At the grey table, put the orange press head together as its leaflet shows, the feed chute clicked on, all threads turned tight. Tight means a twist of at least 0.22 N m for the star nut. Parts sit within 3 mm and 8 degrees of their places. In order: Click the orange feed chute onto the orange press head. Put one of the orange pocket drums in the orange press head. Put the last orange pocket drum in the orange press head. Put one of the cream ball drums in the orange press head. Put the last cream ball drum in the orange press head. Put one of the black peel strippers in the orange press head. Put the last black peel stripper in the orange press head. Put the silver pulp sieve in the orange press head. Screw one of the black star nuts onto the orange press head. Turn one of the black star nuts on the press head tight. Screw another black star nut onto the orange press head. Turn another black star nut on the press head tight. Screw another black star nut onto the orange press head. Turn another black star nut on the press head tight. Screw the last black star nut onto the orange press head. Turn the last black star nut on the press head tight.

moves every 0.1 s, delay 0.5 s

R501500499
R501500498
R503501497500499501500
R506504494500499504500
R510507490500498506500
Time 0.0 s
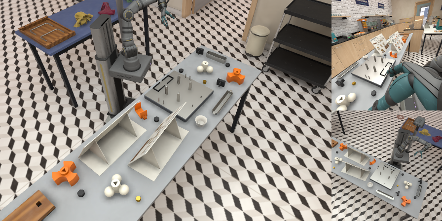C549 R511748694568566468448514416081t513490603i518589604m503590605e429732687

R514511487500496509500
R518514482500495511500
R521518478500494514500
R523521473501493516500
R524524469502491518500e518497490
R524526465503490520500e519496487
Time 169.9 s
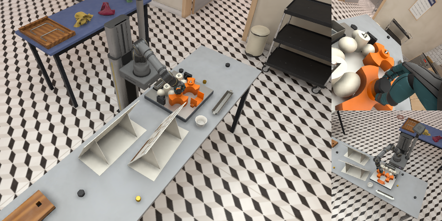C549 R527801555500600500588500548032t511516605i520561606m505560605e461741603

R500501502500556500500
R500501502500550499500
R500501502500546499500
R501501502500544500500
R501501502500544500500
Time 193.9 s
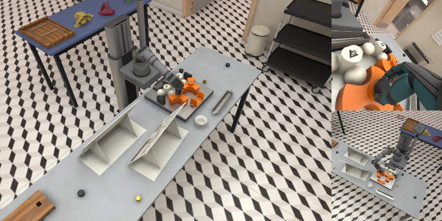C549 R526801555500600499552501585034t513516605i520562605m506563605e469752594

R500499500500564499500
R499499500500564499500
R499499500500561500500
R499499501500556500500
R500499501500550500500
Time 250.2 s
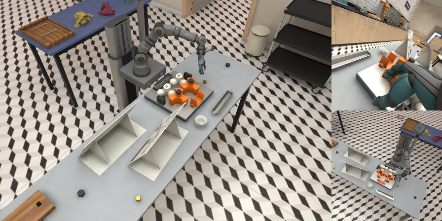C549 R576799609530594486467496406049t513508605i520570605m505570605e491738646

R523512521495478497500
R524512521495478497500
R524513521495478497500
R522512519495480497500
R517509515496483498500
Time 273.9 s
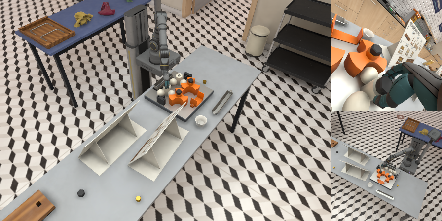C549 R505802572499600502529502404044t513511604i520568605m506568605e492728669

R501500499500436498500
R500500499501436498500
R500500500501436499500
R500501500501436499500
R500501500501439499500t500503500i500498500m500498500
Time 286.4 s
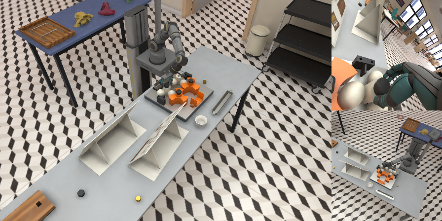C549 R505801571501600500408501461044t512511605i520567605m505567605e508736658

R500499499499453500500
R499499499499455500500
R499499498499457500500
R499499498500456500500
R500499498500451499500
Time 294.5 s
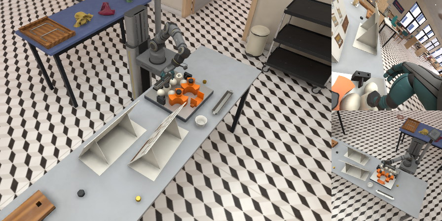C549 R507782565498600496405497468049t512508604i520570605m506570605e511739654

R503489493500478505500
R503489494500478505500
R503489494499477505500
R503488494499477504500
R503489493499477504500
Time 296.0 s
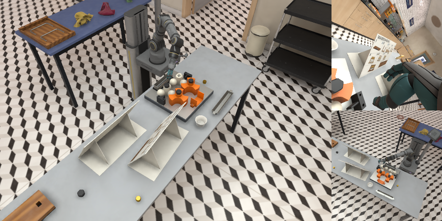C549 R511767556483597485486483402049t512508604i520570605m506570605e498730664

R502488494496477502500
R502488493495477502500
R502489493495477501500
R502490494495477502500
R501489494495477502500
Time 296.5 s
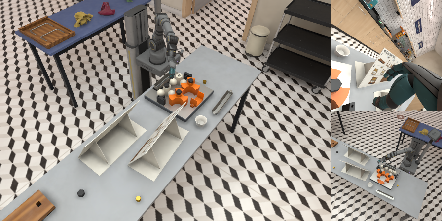C549 R512763554484596476518479404049t512508604i520570605m506570605e494729666

R501489494495477502500
R501489493495477501500
R501489493496477501500
R502490493496477501500
R502489494495478501500
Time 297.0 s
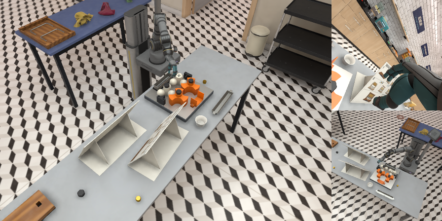C549 R513758551492593465550473418049t512508604i520570605m506570605e491729665

R501491494495481501500
R500493496496484501500
R501496497498490501500
hold
hold
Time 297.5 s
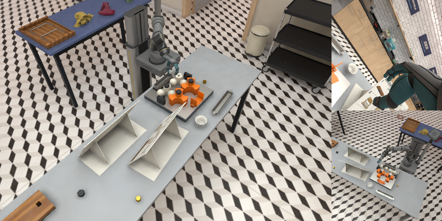C549 R514753548504591458575470442049t512508604i520570605m506570605e488731658

hold
hold
hold
hold
B500496500
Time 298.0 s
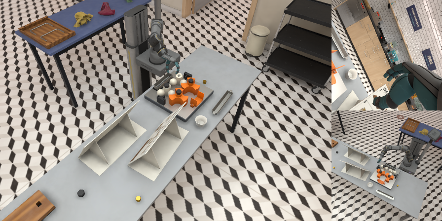C549 R514751547509589456583469454049t512508604i520570605m506570605e487733653

B500491500
B500484500
B500478500
B500473500
B500467500
R500500499500499500500 B500462501
B500456501
B500451500
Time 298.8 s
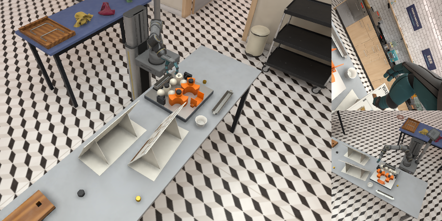C549 R512751544509589456583469454049t512508604i520570605m506570605e483733649

B500447500
B500443500
B500438501
B500434501
R499500499 B501432500
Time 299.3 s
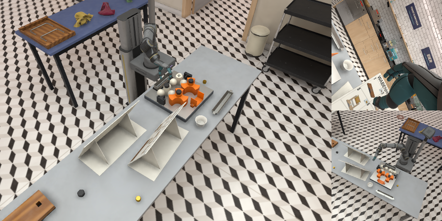C549 R500751528509589456584469455049t512508604i520570605m506570605e471734632

B501430500
B500427500
B500424501
B500423501
B500423501
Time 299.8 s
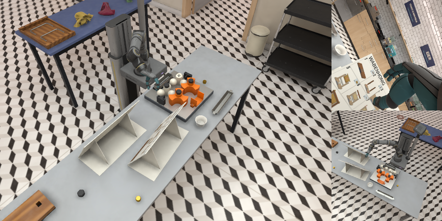C549 R481751503509589456584469455049t512508604i520570605m506570605e451734607

B500423500
B500422500
B500423500
B500424501
B500426501
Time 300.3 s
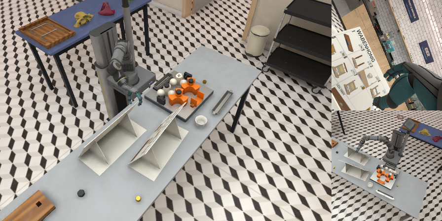C549 R457751473509589456584469455049t512508604i520570605m506570605e427733576

B500427501
B500430500
B501433500
B501436500
B500440501
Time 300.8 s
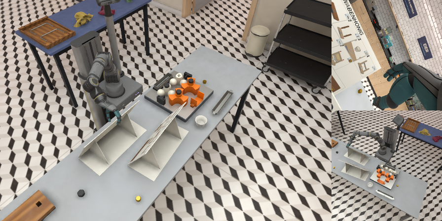C549 R433751442510589456584469455049t512508604i520570605m506570605e403733545

B500444501
B500448500
B500453500
B500458500
B500464500
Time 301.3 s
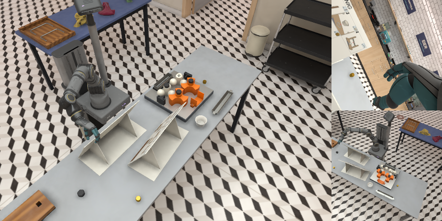C549 R410751411510589456584469456049t512508604i520570605m506570605e382734517

B500469500
B500475500
B500481500
B500487500
B500493501
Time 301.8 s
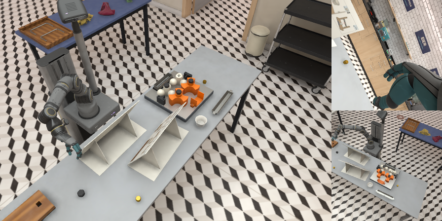C549 R395751392510589456584469456049t512508604i520570605m506570605e367734499

hold
hold
hold
hold
R500514499503500501500
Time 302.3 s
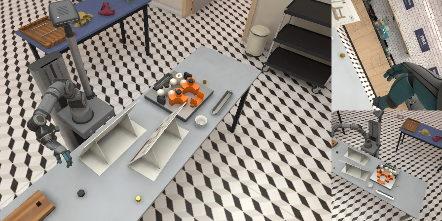C549 R390751385510589456584469456049t512508604i520570605m506570605e362734492

R500529499506500501500
R500546498510500502500
R500554498512500503500
R500558498513500503500
R499560498513500503500
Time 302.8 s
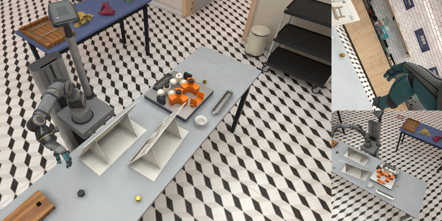C549 R390752386510589456584469456049t512508604i520570605m506570605e362734491

R499560498513500503500
R499560498513500503500
R500560498513500503500
R500560498513500503500
R500560498513500502500
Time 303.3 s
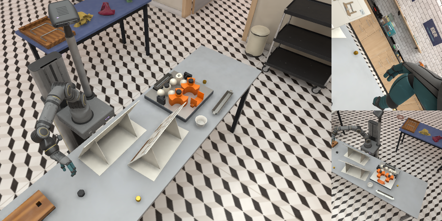C549 R390775385506596472585481451049t512508604i520570605m506570605e363736487

R499558498512500502500
R499550499509500502500
R500539500
R500522500
R500510500
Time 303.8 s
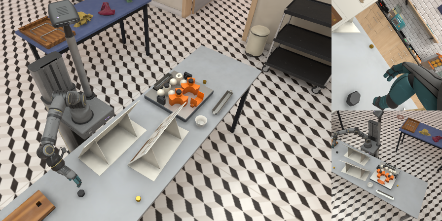C549 R389802385502600492586495449049t512508604i520570605m506570605e364744477

hold
hold
hold
R501510500
R501520500500501500500
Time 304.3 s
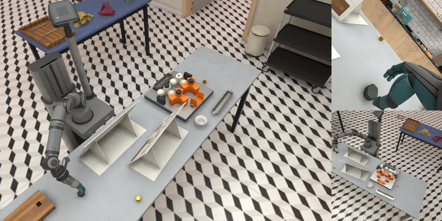C549 R389817385500600500586500449049t512508604i520570605m506570605e364750471

R501528501
R500527501
R500524500
R501520500
R501513500
hold
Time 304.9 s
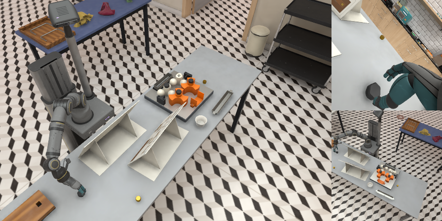C549 R389823385500600500585500448049t512508604i520570605m506570605e364752470

hold
Rt501504500i500497500m500497500
Rt501509500i500491500m500492500
Rt500513500i500488500m500488500
Rt500511500i500488500m500488500
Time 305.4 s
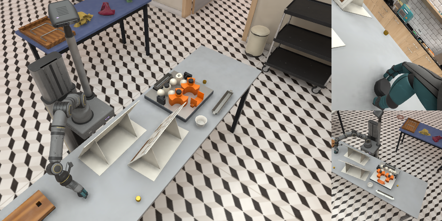C549 R389831385500600500585500448049t512508604i520570605m506570605e364754468

Rt500504500i500493500m500488500
Ri499499499m500500499
Rt501510498i499499499m499499498
Rt501517497i499497499m499498498
Rt501514497
Rt501514497i499492499m500492498
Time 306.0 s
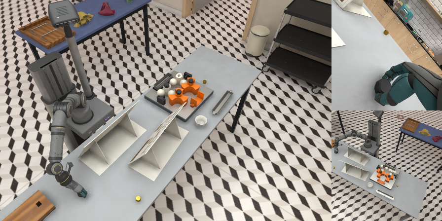C549 R389831385500600500585500448033t512515605i520560606m506561606e364754468

hold
hold
R500492501496500499500
R500484501492500498500
R500479502490500498500
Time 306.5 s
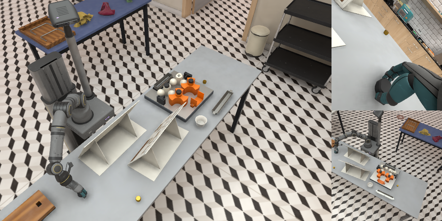C549 R389831385500600500585500448032t513518604i520562605m505562605e364754468

R500480502491500498500
R500487501494500499500
hold
hold
hold
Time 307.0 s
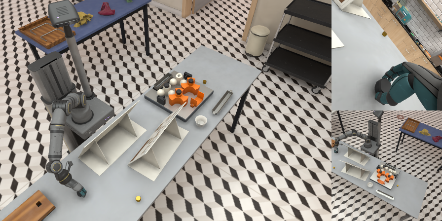C549 R389826385502600491585494448031t513517604i520561606m505561605e362750471

R502496500500498501500
R509482503498493502500
R522456509493483505500e511486515
R536425520487470508500e514476527
R546399534481459510500e513469538
R549385550477452509500e507466547
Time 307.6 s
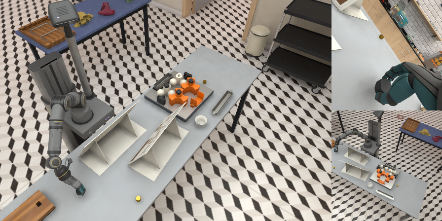C549 R389824385503599487585491448031t513517604i520561606m505561605e362747474

R545384564475450506500e502468551
R537393571475452502500t500513497
R527410569478457499500
R518433558484467498500
R510459539490479498500
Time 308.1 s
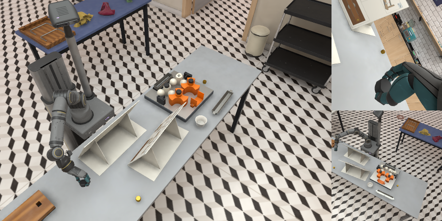C549 R404791395502595467600495493031t513517604i520561606m505561605e366737486

R505481519496489499500
hold
R500499500
hold
hold
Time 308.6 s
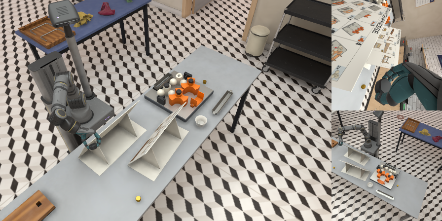C549 R415755420526582448588502547031t513517604i520561606m505561605e364728505

hold
hold
hold
R500500499
hold
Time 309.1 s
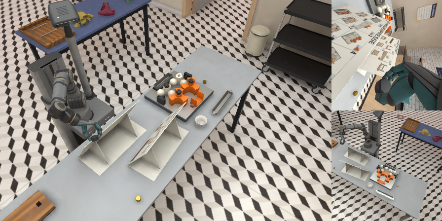C549 R416753423529580448585503553031t513517604i520561606m505561605e364728505

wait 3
B500503500
B499508500
B498514500
B498520500
B498526500
B497532500
B496537500
B496542500
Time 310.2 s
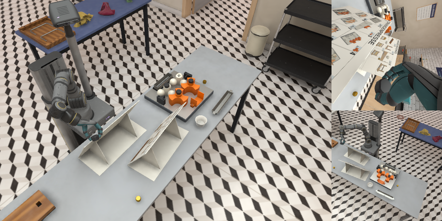C549 R418753425529580448585503553031t513517604i520561606m505561605e365728508

B496546500
B495551500
Rt499514497 B494555500
B494560500
B494563500
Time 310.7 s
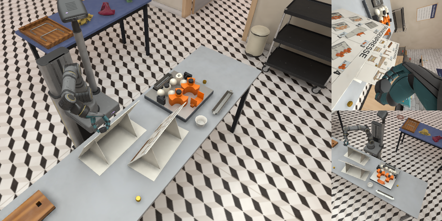C549 R428753442529580448585503553031t513517604i520561606m505561605e374728522

B494566500
B493569500
B493572499
B493574499
B493575500
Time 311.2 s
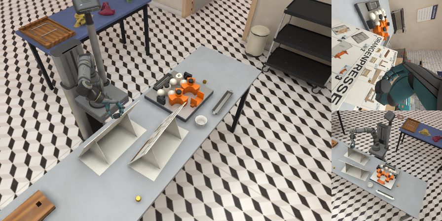C549 R444753468529580448585503553031t511517604i520560606m505561605e390728547

B492577500
Rt502513498 B492577500
B493578500
B493577500
B493577500
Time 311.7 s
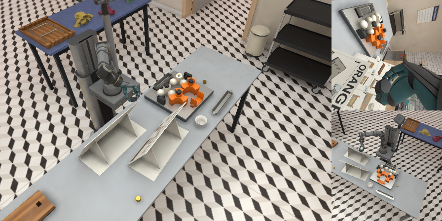C549 R464753500529580448585503552031t511517604i520560606m505561605e410728579

B492576500
B493574500
B493572500
B493570500
B493567500
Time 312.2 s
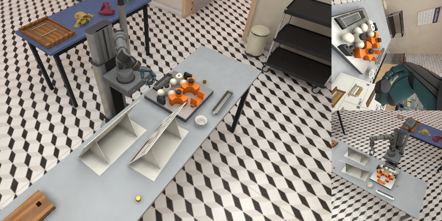C549 R484753531529580448585503552032t512517605i520560606m505561605e431728613

B494564499
B494560499
B495556500
B495552500
B495548500
